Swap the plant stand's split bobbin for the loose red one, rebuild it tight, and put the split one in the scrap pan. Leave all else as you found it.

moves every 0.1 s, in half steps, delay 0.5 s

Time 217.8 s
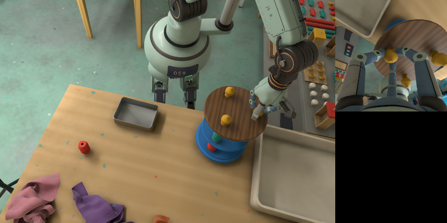C559 R583669361500600499401500514026t500477647i521507647m488512645e544568429

R503500496t500518492i481485488m509490494
R503498494500492500500t500517493i482485490m508491495
R503498496500452500500t500516493i483486490m507491495
R502498498500412500500
R504498499500392500500t500515494m507491496
R504498499500388500500i485486491
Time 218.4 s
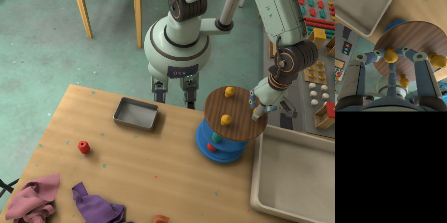C559 R583669361500600499401500510026t500477647i521508647m487511645e544568429

R504498499500388500500
R504498501500388500500
R504498501502386498500
R502498500502386498500
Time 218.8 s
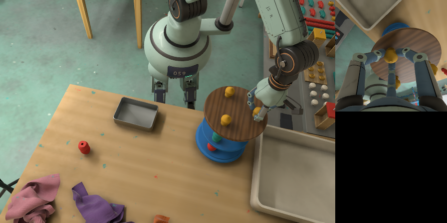C559 R583669361500600499406500466026t500477647i519509647m485511645e544568429

R502498500500388500500m507492496
R502498502500388500500
R501498504502388500500
R499498504502390500500
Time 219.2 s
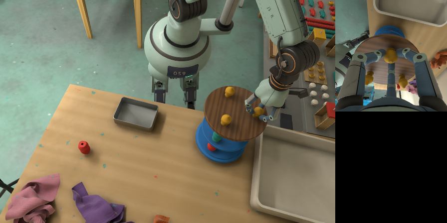C559 R583669361499600499463499407026t500477647i519510647m484510646e544568428

R500498502500386498500
R500498502500388498500
R498498502502386500500
R498498502502386500500
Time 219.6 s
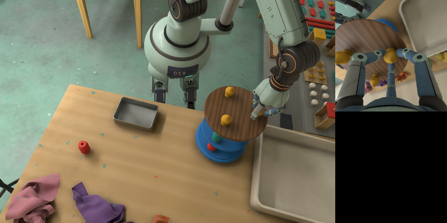C559 R583669360499600499544500410026t500478647i519510647m484510646e544568428

R498498500500386500500
R498498500500386500500
R498498500500388500500
R498500500500386500500
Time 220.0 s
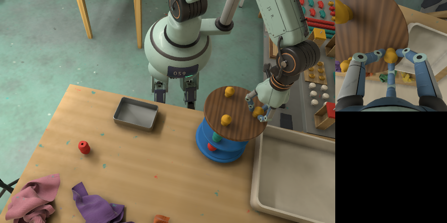C559 R583669361500600499596500473026t500478647i518510647m483510646e544568428

R498498498500384500500
R498498498500392500500
R498498498500434500500
hold
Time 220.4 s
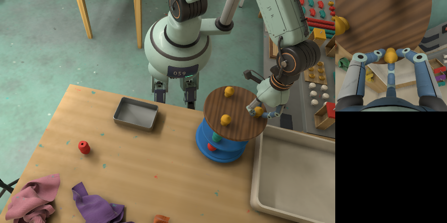C559 R583669361500600500589500545026t500478647i518510647m483510646e544568429

hold
hold
Rt500507497i493492496m504496498
R498498498498504500500t500501500i499500500m501500500
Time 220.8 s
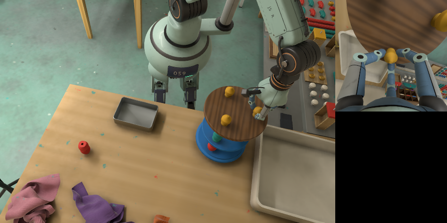C559 R583669361500600500521500598026t500478647i518510647m482510646e544568429

R498498498498508500500t500498500i502501500m498501500
R498498498500518500500t500496500i504502500m497502500
R500500500500546500500t500494499i506503499m495502499
R500500500500578500500t500496500m495502500
R500500500500598500500m497502500
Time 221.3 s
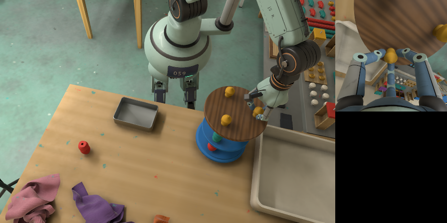C559 R583669361500600500517500598027t500477647i518510647m482510646e544568429

R500500500500606500500i501500500
R500500500500610502500t500501500
R500500500500612502500
R502500500500612500500
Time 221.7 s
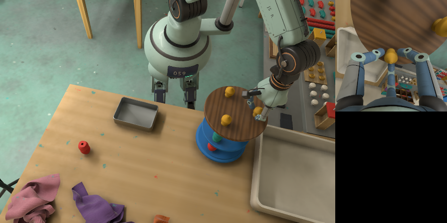C559 R583669361500600499542501591037t500472647i523513646m478513646e544568429

R500500500498608500500
R500500500498610500500
R500500500500612500500
R500500500500610500500
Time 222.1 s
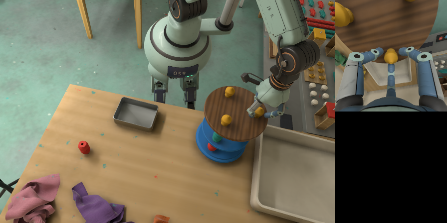C559 R583669361499600500595501532040t500472647i524514646m476514646e544568429

R500500500500608500500
R500500500500610500500
R500500500500610500500
R500500500500612500500
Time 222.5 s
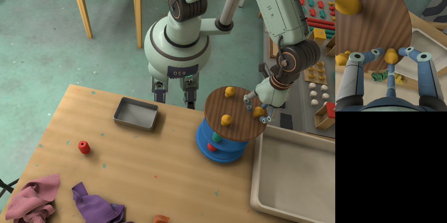C559 R583669361500600499587500451040t500472647i524514646m476514646e544568429

R500500500500612500500
R500500500500612500500
R500500500498610500500
R500500500498610502500
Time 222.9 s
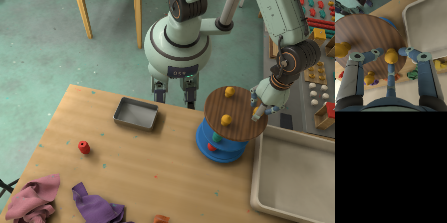C559 R583669361500600500523500403040t500472647i524514646m476514646e544568429

R500500500500612502500
R500500500500612500500
R500500500500612500500
R500500500500610500500
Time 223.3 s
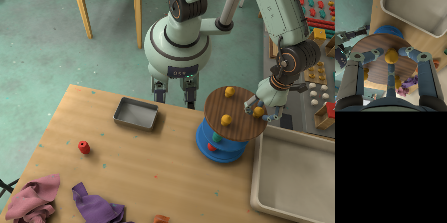C559 R583669361500600500443500418040t500472647i524514646m476514646e544568429

R500500500498602500500
R500500500498564500500
hold
hold
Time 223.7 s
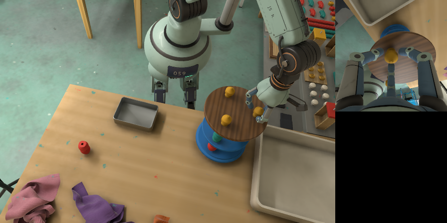C559 R583669361500600500401500488040t500472647i524514646m476514646e544568429

hold
Rt500506500i496498500m504498500
hold
Rt500506500i496498500m504498500
